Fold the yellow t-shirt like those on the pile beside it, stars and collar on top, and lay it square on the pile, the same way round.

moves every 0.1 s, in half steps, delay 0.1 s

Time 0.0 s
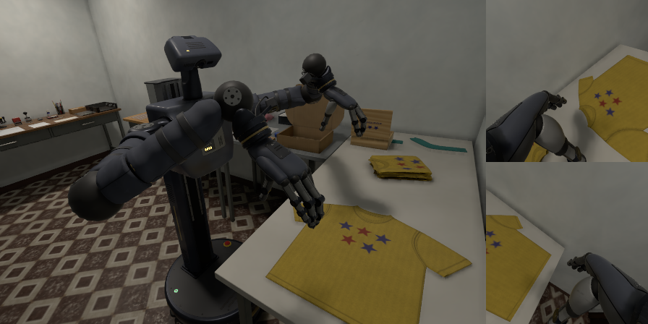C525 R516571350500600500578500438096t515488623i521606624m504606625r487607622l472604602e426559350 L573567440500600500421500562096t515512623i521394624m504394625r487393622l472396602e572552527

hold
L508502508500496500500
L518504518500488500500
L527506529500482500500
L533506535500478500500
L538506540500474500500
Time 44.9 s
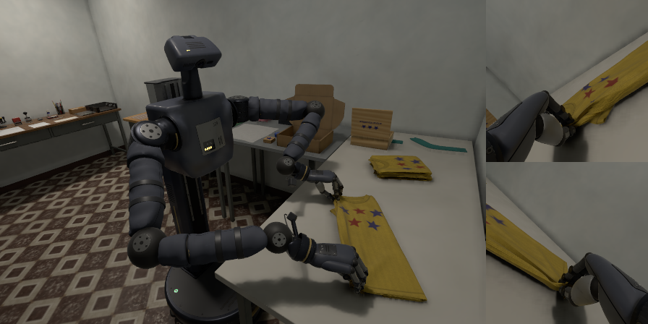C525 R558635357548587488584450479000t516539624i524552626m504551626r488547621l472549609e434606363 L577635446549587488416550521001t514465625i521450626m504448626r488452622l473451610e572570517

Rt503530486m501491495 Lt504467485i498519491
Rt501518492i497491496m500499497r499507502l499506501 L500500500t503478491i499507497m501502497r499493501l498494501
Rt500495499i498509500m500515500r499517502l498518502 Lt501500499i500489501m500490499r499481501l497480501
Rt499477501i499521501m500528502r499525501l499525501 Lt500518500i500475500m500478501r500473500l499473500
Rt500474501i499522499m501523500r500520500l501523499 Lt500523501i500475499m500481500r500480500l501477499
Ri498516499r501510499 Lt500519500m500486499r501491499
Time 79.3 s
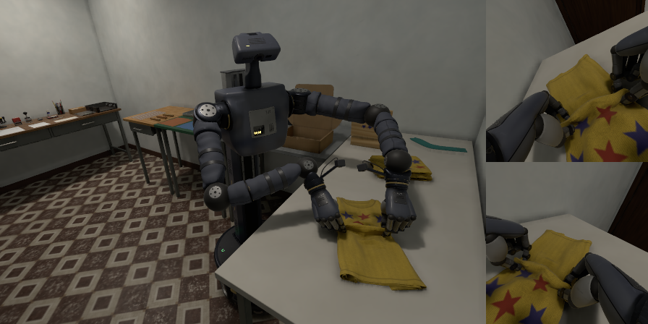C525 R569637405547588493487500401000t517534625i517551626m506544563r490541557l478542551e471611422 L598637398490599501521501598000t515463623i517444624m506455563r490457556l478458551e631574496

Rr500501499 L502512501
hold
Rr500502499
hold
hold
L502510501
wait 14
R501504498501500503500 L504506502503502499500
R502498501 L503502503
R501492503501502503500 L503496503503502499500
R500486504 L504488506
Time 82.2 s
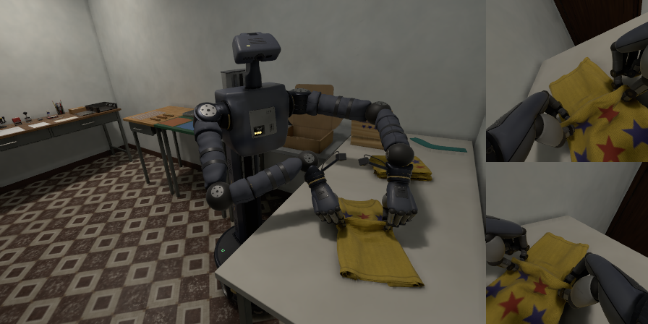C525 R569631407546589494486500401000t517534625i517551626m506545563r490543556l478542551e473609421 L599631400490599503523499597000t515463623i517444624m506455563r490457556l478458551e633571498

R497466512 L500466511
R497464512e508482490 L498464510
R498462510 L498462510
R496462509 L495462511
R496464509 L494464510
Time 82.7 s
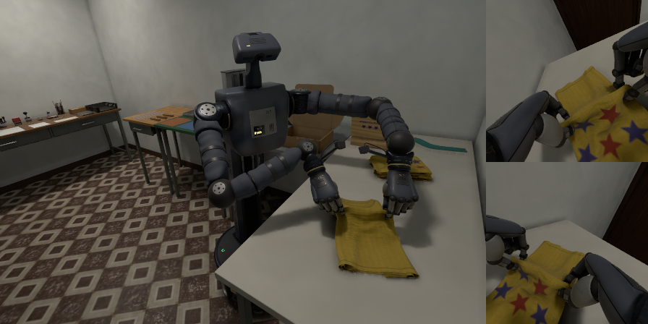C525 R568621410546589494486500401000t517534625i517551626m506545563r490543556l478542551e476605419 L599621403490599503523499597000t515463623i517444624m506455563r490457556l478458551e634567501

R494466510 L494464508
R494466508 L492466508e503478503
R495470507 L493470506
R496476505 L494476504
L497486503
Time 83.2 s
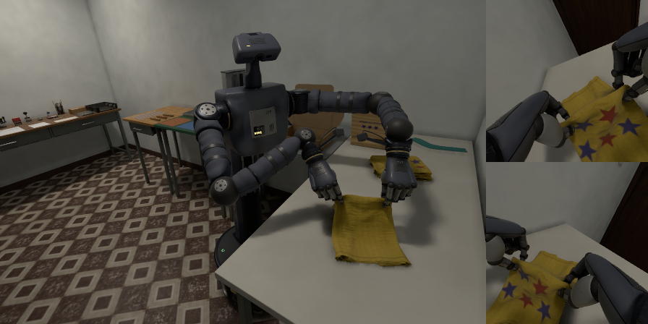C525 R567613412546589494486500401000t517534625i517551626m506545563r490543556l478542551e478603418 L598613405490599503523499597000t515463623i517444624m506455563r490457556l478458551e635563502

R498496499
hold
hold
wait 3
R499488502 L501488498
R497474503 L501476498
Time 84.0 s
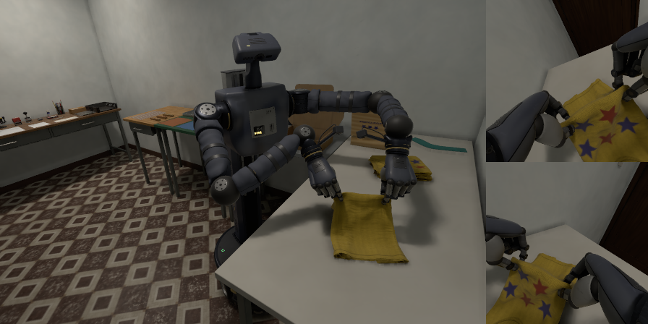C525 R566611412546589494486500401000t517534625i517551626m506545563r490543556l478542551e478602418 L597611405490599503523499597000t515463623i517444624m506455563r490457556l478458551e635562502

R497468503 L498468499
R496468500e506480492 L496468500
R496468500 L494466500
R494466500 L494466500
R493464501e502470486 L493464501
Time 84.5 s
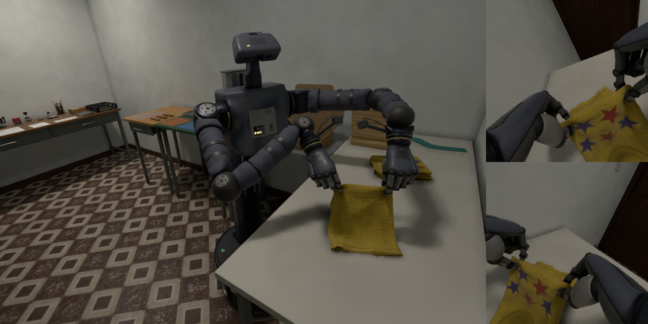C525 R565602412546589494486500401000t517534625i517551626m506545563r490543556l478542551e480598416 L596602405490599503523499597000t515463623i517444624m506455563r490457556l478458551e635558501

R493462501e497454477 L491462501
R489462500500498500500e492450477 L490462502
R487464499e486450477 L490462502500498500500
R488462497500494500500e484450480 L490462502500494500500
R488464497500492500500e478448480 L488464504500492500500
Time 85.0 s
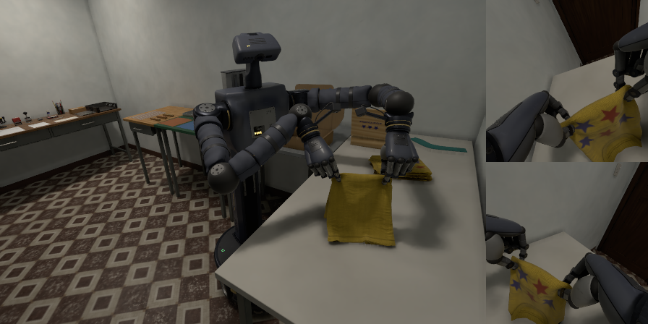C525 R562592412546589495488500401000t517534625i517551626m506545563r490543556l478542551e477585410 L594592405490599503521499598000t515463623i517444624m506455563r490457556l478458551e634554501

R487464495500490500500e475450483 L489466506500492500500
R487466495500490500500e472452484 L488468508500490500500
R485468494500488500500e467452486 L488468508500488500500
R485472494502486501500e462456488 L487472510500486500500
R486474492502484501500e464470492 L487474510500486500500
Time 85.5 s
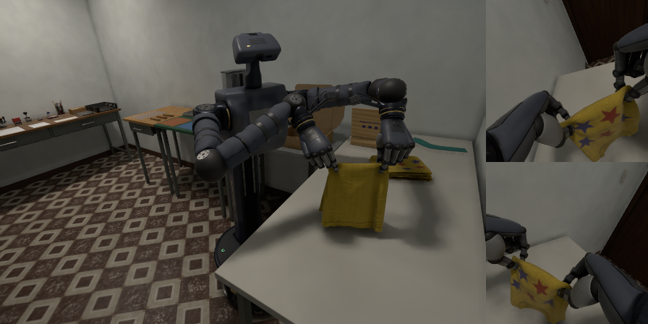C525 R559584411546589500498500400000t517534625i517551626m506545563r490543556l478542551e469572406 L591584407490599502511499599000t515463623i517444624m506455563r490457556l478458551e634548502

R485476489500484500500 L487476510500484500500
R485478489500484500500 L487478510500484500500
R487476490500482500500 L485478511500482500500
R487480490500482500500 L485480511500482500500t504472488e495474502
R488482488501482498500 L485482511500482500500
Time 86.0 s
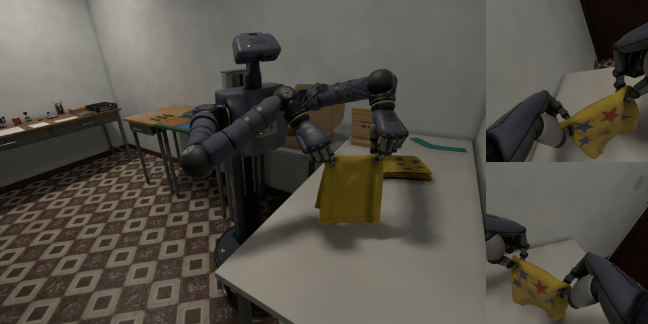C525 R555578408545589507514501401000t517534625i517551626m506545563r490543556l478542551e461570405 L587578410490599500495500600000t514463623i517444624m506455563r490457556l478458551e633543502

R488484488501480498500 L486482512500482500500i505526487
R489486489500480500500 L486486512502482501500t505472487i505527486
R489488489500482500500 L486488512502482501500
R490490492500482500500 L485490511500482500500
R490492492500484500500 L485490511500484500500
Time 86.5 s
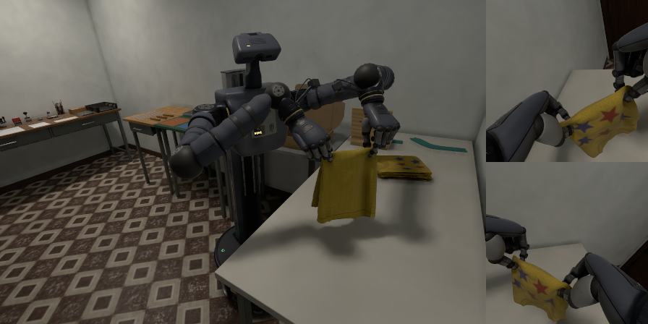C525 R552574406544589514529501404000t517534625i517551626m506545563r490543556l478542551e455570405 L584575412490599499480499598000t513462623i516444624m506455563r490457556l478458551e632539502

R491492490500484500500e484510502 L487492510501484498500
R493494491500484500500e490512502 L488492508501484498500
R494494493501486498500 L488494508500486500500
R494496493500488500500 L490496509500488500500
R496496494500488500500 L492496508500490500500
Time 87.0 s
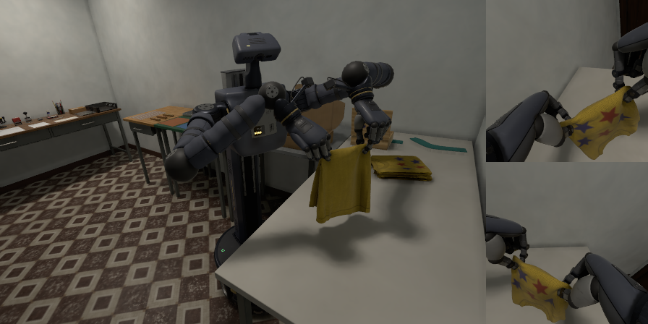C525 R550573404542589521543501410000t517534625i517551626m506545563r490543556l478542551e451572406 L580573415490599497465499594000t512462623i516444624m506455563r490457556l478458551e630535501

R498498495500490500500 L493498506500490500500
R497498497500492500500 L493498506500492500500
L494498504
R498498499500498500500 L495500502500498500500
R500500500500498500500
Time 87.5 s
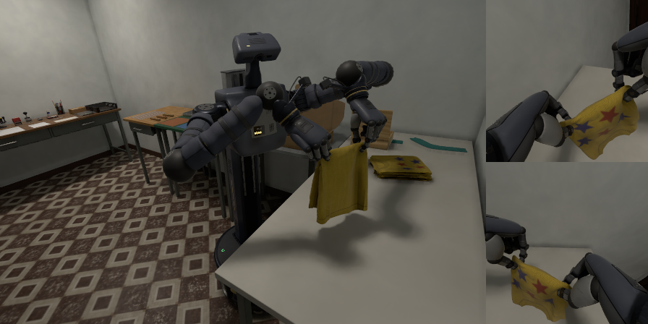C525 R550572403540589523548501412000t517534625i517551626m506545563r490543556l478542551e450572406 L579572416491600496460500592000t512462623i516444624m506455563r490457556l478458551e629534500

L500500500
hold
hold
hold
hold
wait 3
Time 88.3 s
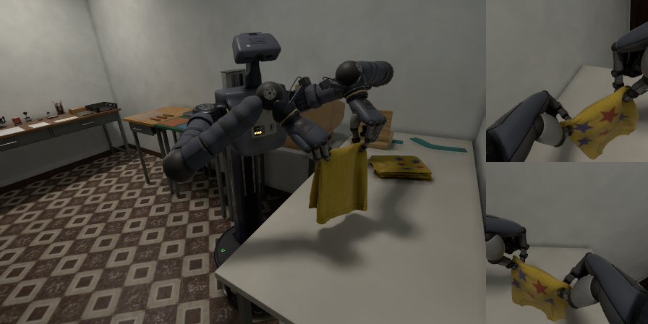C525 R550572403540589523549501413000t517534625i517551626m506545563r490543556l478542551e449573406 L579572416491599496459500591000t512462623i516444624m506455563r490457556l478458551e629534500

hold
B500500502
B500500507
B500500517
B500500528
L504500502500498500500 B500500538
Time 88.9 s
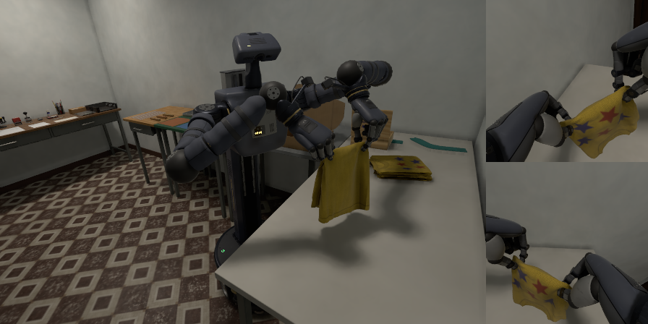C525 R553572404539589525552501414000t517534625i517551626m506545563r490543556l478542551e452573405 L582572418491600496457499590000t512462623i516444624m506455563r490457556l478458551e629534502

R504500502 B500500547
L501498503 B500500556
R501498503 L501498503 B500500564
R501498503 Lt507472487 B500500570
L501500503 B500500574
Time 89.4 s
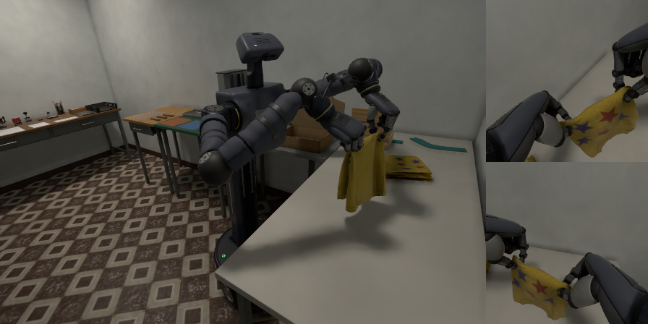C525 R577572417534589532568501426000t518534625i517551625m506545563r490543556l478542551e476573398 L603572437492600494439499579000t511462623i516444624m506455563r490457556l478458551e632534526

B500500578
B500500580
R499500502 B500500581
B500500581
R499500502500498500500 B500500579
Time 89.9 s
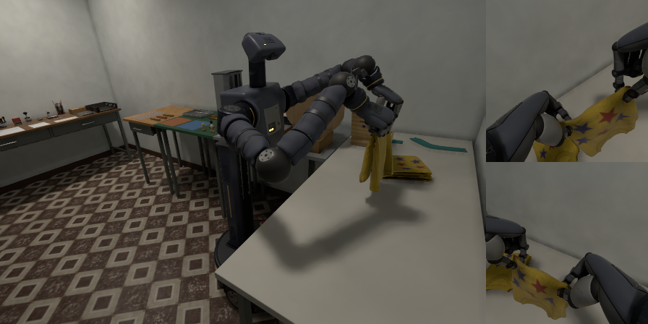C525 R606572444523589540586501449000t518534625i517551625m506545563r490543556l478542551e514573396 L625572470494600492419499558000t510462623i516445624m506455563r490457556l478458551e627534563

B500500576
B500500571
B500500565
R499498497 B500500557
B500500549
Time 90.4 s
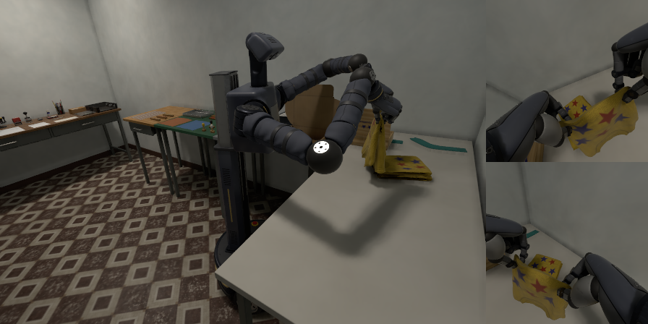C525 R626572477510589545597501476000t518534625i517551625m506545563r490543556l478542551e555573406 L637572507496599491406499533000t509461623i516445624m506455563r490457556l478458551e610534600

B500500540
L499500497 B500500530
B500500519
R499500497 B500500509
R498500495 L500498496
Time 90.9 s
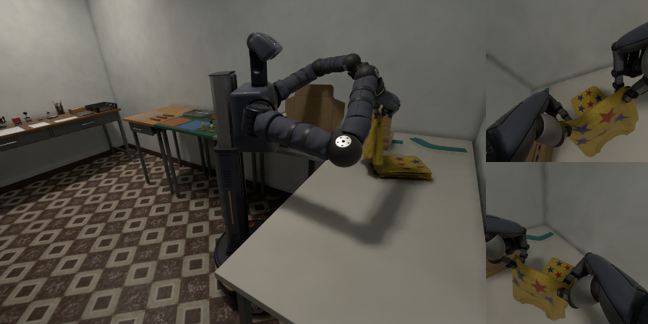C525 R631572489506589546599501486000t518534625i517551625m506545563r490543556l478542551e566573412 L638572520497599490403499523000t509461623i516445624m506455563r490457556l478458551e602534610

hold
hold
L499500502
R499498502500502500500
hold
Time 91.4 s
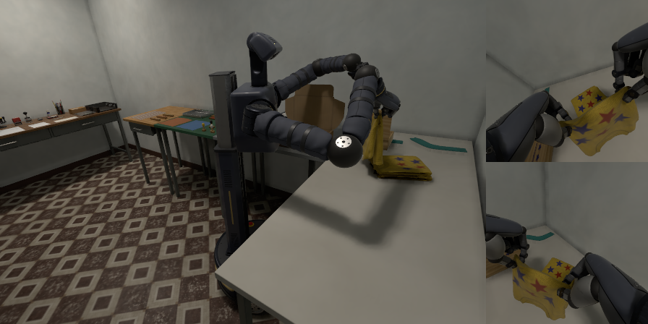C525 R630572488506589546599501485000t518534625i517551625m506545563r490543556l478542551e566573411 L638572520497600490403499523000t509461623i516445624m506455563r490457556l478458551e602534610

hold
R500500500
hold
hold
hold
hold
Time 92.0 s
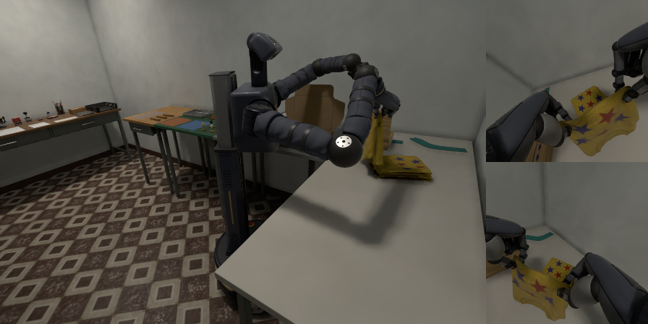C525 R630572488506589546599501485000t518534625i517551625m506545563r490543556l478542551e566573412 L638572520497600491403499523000t509461623i516445624m506455563r490457556l478458551e602534610

hold
R496502500501500498500 L495500502
R490504502 L491504505498500499500
R485508505501498498500 L485508505
R482512506 L481512505
R478518506 L478516506
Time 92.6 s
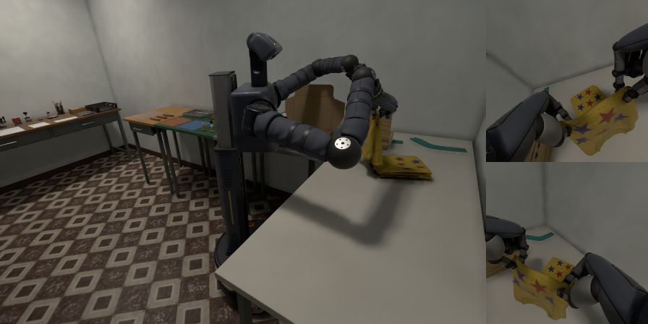C525 R628574489507588546599500486000t518534625i517551625m506545563r490543556l478542551e565574411 L635574520498599490403500523000t509461623i516445624m506455563r490457556l478458551e602535612

R478522506 L475522507
R478526506 L475526507500498500500
R480528507 L478526506
R485528505 L484526506
R490526502500498500500 L490528504
